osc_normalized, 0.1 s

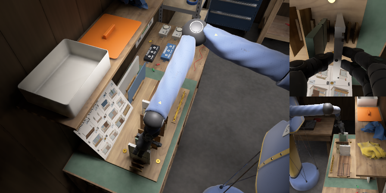R 731 122 187, 26 2 -96, -8 100 0, 10, tips 0 -17 176, 15 15 178, -15 15 178. Base. Camera 467 570 1332, 28 -54 -79, -90 -44 -1

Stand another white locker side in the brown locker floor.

[0.000, 0.001, 0.075, 0.000, 0.000, 0.000, 1.00, 0.000, 0.000, 0.000, 0.000, 0.000, 0.000, 0.000, 0.000, 0.000, 0.000, 0.000, 0.000]
